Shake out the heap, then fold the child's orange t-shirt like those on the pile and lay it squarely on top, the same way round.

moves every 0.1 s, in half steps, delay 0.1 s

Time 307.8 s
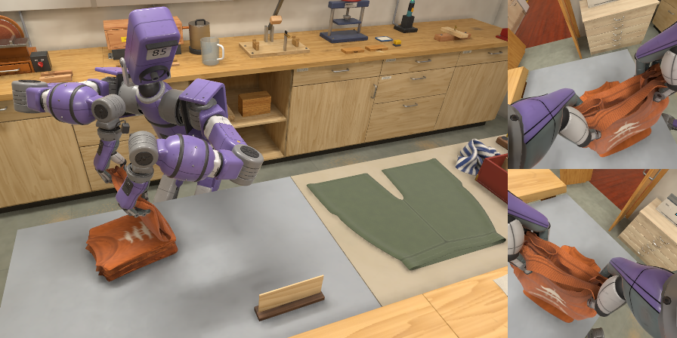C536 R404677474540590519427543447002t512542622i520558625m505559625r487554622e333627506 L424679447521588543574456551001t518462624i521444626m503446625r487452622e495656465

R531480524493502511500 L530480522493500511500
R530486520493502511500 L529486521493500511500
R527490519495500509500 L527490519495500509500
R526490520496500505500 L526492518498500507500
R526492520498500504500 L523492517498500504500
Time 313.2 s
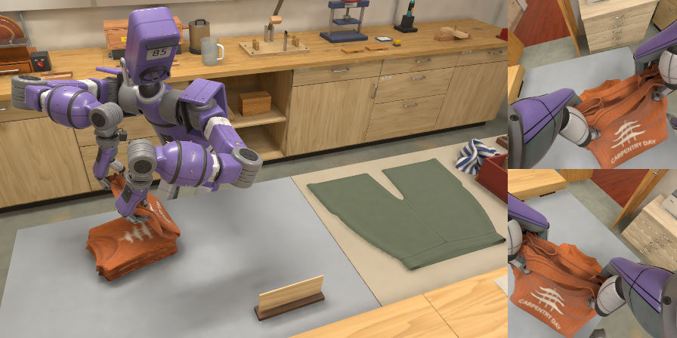C536 R401684472544588520429547447002t512542622i520558625m505560625r487554622e330627508 L422686445524586545573453550001t518461624i522444626m503446625r487452622e492659463

R478522484507498489500e478520507 L479520486507500489500
R478522484505500491500 L479520486507500489500
R481522485505500491500 L482522486505500491500
R482524486505500491500 L483522488505500491500
R482526486507500489500 L483524488505498491500
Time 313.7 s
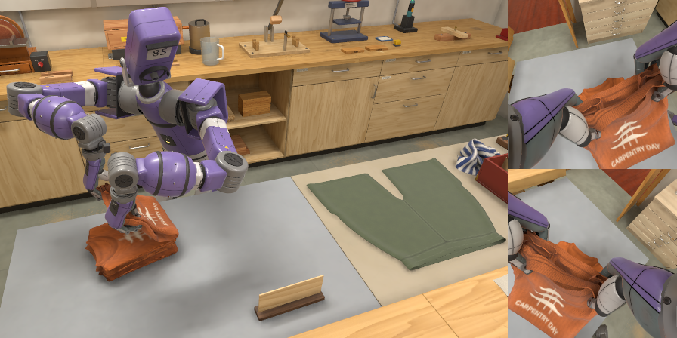C536 R395690468551582526435557450002t512542622i520558625m505559625r487554622e324633510 L417691442532581550568444547001t518461624i522444626m503446625r487452622e482660459

R482526486507500489500 L483524488504498489500
R483526488505500491500 L484524489504500489500
R485526491505500491500 L484524489505500491500e469498493
R485526491504500492500 L487524490504500492500
R487524493504500492500 L488522491504500492500
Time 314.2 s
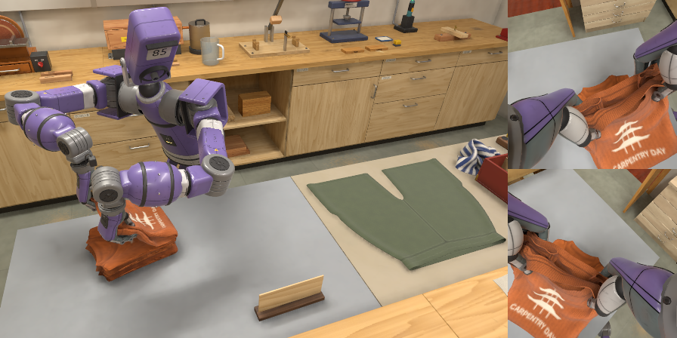C536 R391697465559575531441566454002t512542622i520558625m505559625r487554622e320642511 L412698438539574555561435545001t518461624i522444626m503446625r487452622e472661457

R488524491504498492500 L489524493504500492500
R488524491502500493500 L489522493504500495500
R489524493504500495500 L489520493504500495500
R491522495504500495500 L492520493502498493500
R494520495504500495500 L492520493
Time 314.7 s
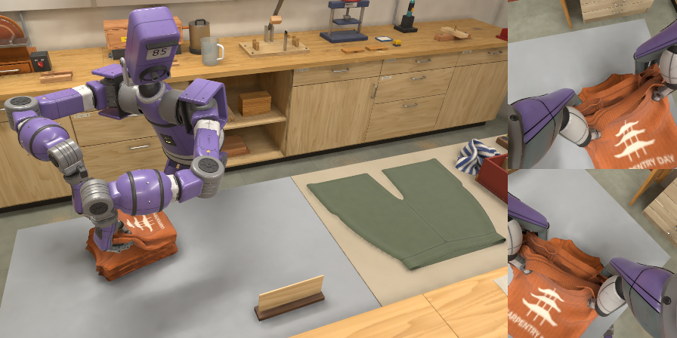C536 R388703463563570533445570455002t512542622i520558624m505559625r487554622e318646512 L410703437543570557557430542001t518461624i521444626m503446625r487452622e466662456

R494520495502500496500 L494518495502500496500
R496516495502500496500 L495514496502500496500
R498510497 L496510498
hold
hold
